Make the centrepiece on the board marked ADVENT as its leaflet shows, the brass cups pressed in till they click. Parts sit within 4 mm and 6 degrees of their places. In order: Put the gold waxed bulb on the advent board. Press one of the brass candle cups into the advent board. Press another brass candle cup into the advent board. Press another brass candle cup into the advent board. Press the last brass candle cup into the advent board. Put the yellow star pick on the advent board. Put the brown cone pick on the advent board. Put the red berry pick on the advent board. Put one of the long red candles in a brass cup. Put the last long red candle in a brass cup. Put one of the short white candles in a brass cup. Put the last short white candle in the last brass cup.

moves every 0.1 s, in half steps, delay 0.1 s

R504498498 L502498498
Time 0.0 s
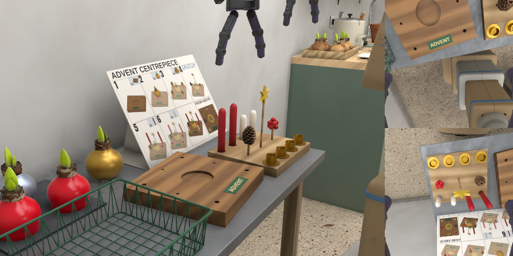C518 R574517531500600500429500429126t500426646i500574647e630437533 L528533476500600500571500571126t500575646i500426647e516446426

B502502504
B506508513
B512516526
R494498495 B517525539
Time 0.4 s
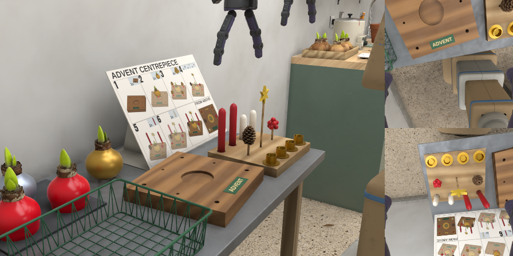C518 R568517529500600500432500427126t500426646i500574647e622437533 L523533473500600500568501573126t500575646i500426647e513446421

B522533552
B526540562
B530545569
B532549575
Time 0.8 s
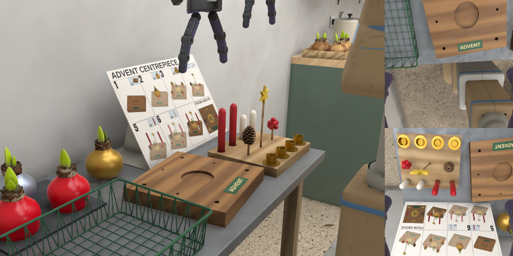C518 R535517513500600500445500416126t500426646i500574647e588437526 L500534450500600500555500584126t500575646i500426647e499447398

B533551579
B532550578
B532550577
B530546572
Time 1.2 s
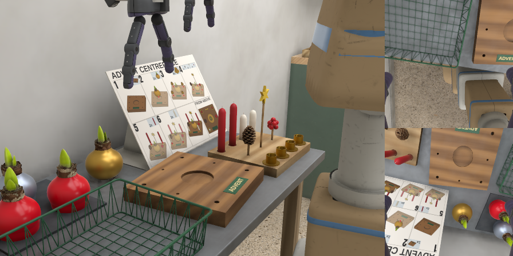C518 R496517485501600500466500406126t500426646i500574647e546437510 L477534416500600500534500594126t500575646i500426647e488446364

B528541565
B525536557
B520529545
B514521532
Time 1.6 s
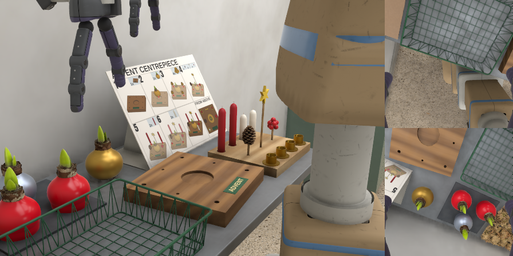C518 R472517458501600501482501402126t500426646i500574647e518437493 L465534387500600500518500598126t500575646i500426647e484446339

B509513520
hold
hold
hold
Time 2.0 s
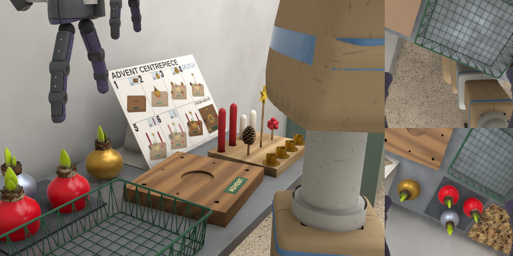C518 R469517453500600500485500401126t500426646i500574647e512437489 L463533381500600500515500599126t500575646i500426647e484446334

hold
hold
hold
hold
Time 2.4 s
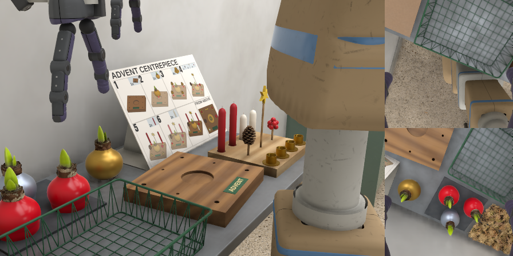C518 R468517453500600500485500401126t500426646i500574647e512437488 L463534381500600500515500599126t500575646i500426647e484446334

hold
R499516512
R491534523500502502500
R486552533503512506500
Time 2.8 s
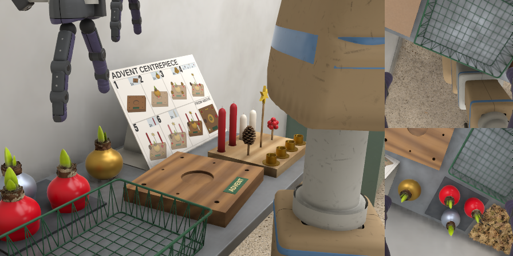C518 R467520455500600500485500401126t500426646i500574647e510439490 L463533381500600500515500599126t500575646i500426647e484446334

R484562536509524513500
R481570540510530515500
R481572542510530517500
R481570542510530517500
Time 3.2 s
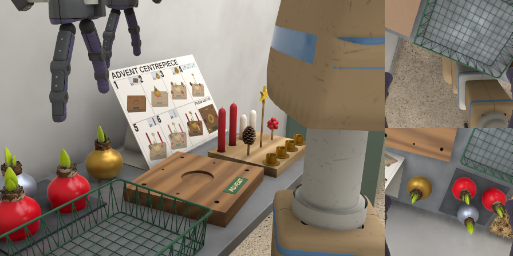C518 R463535463491599507466504406126t500426646i500574647e506447494 L463533382500600500515500599126t500575646i500426647e484446334

R484566538512532517500
R484562536512532517500e481536494
R484556532510530519500e481534490
R484556532510530519500
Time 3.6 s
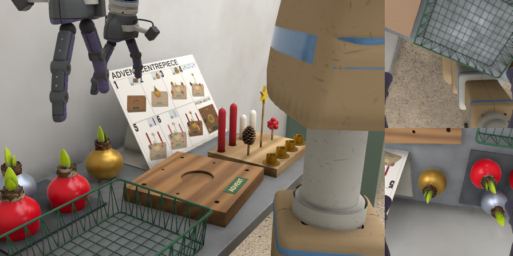C518 R458549471482597518445506417126t500426646i500574647e502454494 L463533382500600500515500599126t500575646i500426647e484446334

R484562534510530517500
R481570540512530517500
R477574544512532517500
R477576544510530517500e479578488
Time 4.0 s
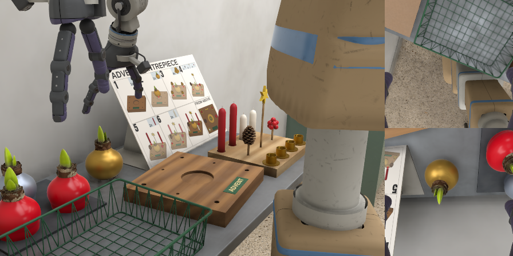C518 R454563480477592530427504431126t500426646i500574647e497466491 L463533382500600500515500599126t500575646i500426647e484446334

R477578544510530517500e482586484
R482568538508524515500e489578491
R485554530507516511500e492568495
R491538523503508506500e498550500
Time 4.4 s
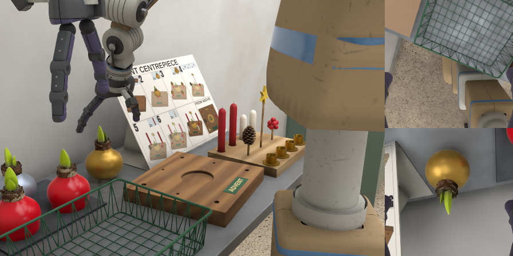C518 R449578488475588540416500446126t500426646i500574647e494482489 L463533382500600500515500599126t500575646i500426647e484446334

R496524514
R499510508
hold
hold
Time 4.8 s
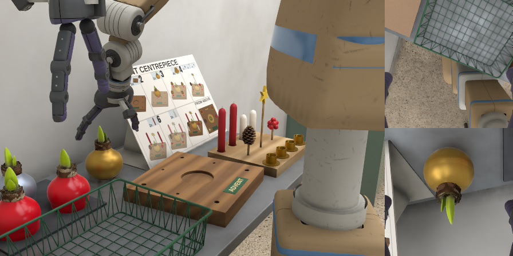C518 R448582490474588541416500446126t500426646i500574647e494485490 L463533382500600500515500599126t500575646i500426647e484446334

hold
hold
hold
R504494498
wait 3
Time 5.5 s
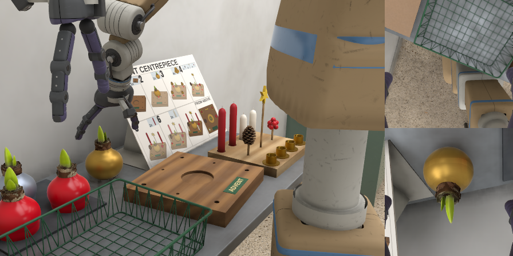C518 R448581490474588541416500446126t500426646i500574647e494485490 L463533382500600500515500599126t500575646i500426647e484446334

R499518508t500505500i500495500
R494542517e502552502
R487566527t500504500i500496500e509578509
R484578534t500503501i500495501e512588501
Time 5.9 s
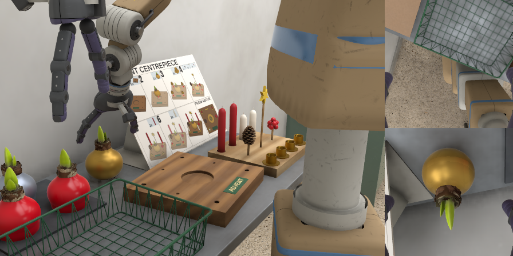C518 R446588492474588541416500446122t500430646i500569647e495494491 L463534381500600500515500599126t500575646i500426647e484446334

R484576536t500511503i500482504e513578489
R486564533t500502501i500495501e514566481
R489546523t500508501i500487502e514552481
R494530513t500495498i500509497e510540483
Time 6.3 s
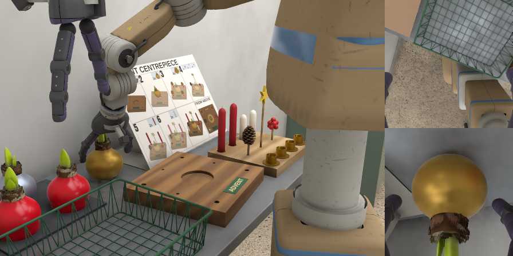C518 R443603499475588541415500447105t500436648i500559649e498508488 L463533382500600500515500599126t500575646i500426647e484446334

R499514506i500510497
R502502502
hold
hold
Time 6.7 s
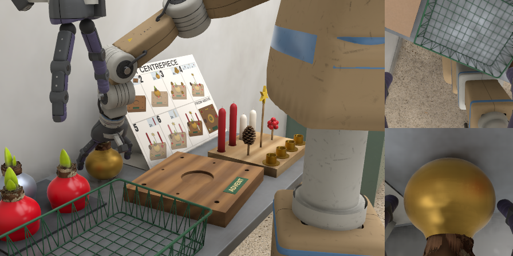C518 R442606500474588541416500446117t500433647i500567647e499510488 L463533382500600500515500599126t500575646i500426647e484446334

Rt500507500i500494500
Rt500514500i500488500
Rt500511500i500488500
Rt500507499i500488500
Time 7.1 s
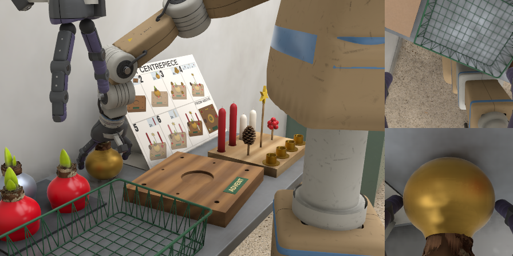C518 R442606500474588541416500446096t500444646i500557647e499510488 L463533382500600500515500599126t500575646i500426647e484446334

Rt500499500i500488500
Rt500493500i500498500
Rt500504502i500486501
Rt500517501i500471498
Rt500525500i500461495
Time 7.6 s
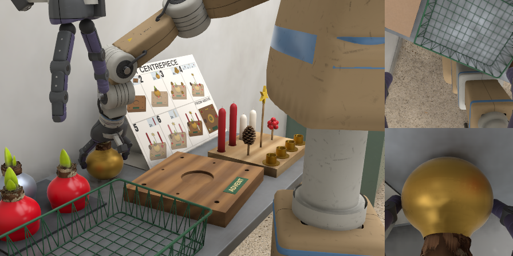C518 R441606500474588541416500446092t500442647i500551647e499510488 L463534381500600500515500599126t500575646i500426647e484446334

hold
Rt500528498i500458492
hold
Rt500527498
hold
R504492500
R506474501
R506452499
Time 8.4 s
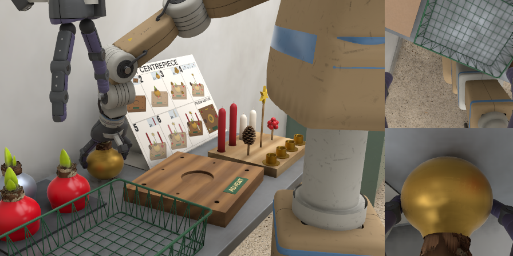C518 R442606500474588540416500446089t500444647i500550647e498508489 L463534382500600500515500599126t500575646i500426647e484446334

R518438486502496500500
R530432469502490500500
R543436454500482500500
R550440445500476500500
